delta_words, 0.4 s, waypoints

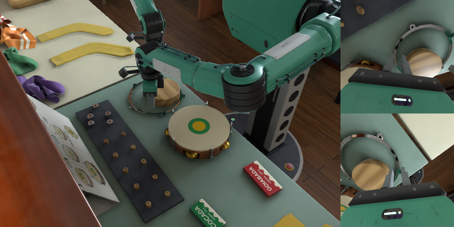R -68 814 1071, 3 100 0, 0 0 100, 22. L -79 812 876, -2 100 1, 2 -1 100, 22. Base. Camera 877, -1 71 71, 100 1 0

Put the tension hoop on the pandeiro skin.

R left 2 down 48 away 5 tipnear 1 cw 1 tipleft 1 L right 5 down 51 near 7 tipright 1 B500500500
